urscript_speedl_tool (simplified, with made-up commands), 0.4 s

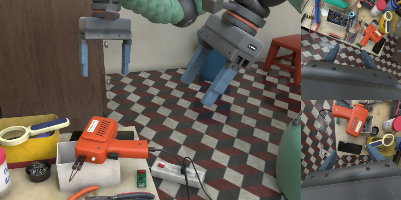R -107 306 766, -4 97 -23, -89 -14 -44, 90. L 83 255 557, -50 86 -10, -36 -9 93, 69. Camera 528, 0 45 89, 100 0 0

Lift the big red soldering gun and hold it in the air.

right: speedl(in_tool([0.058, 0.009, 0.061, -0.12, 0.01, 0.70]), a=5)
right: rq_move(46)
left: speedl(in_tool([0.000, 0.000, -0.001, 0.00, 0.00, 0.00]), a=5)
left: rq_move(94)
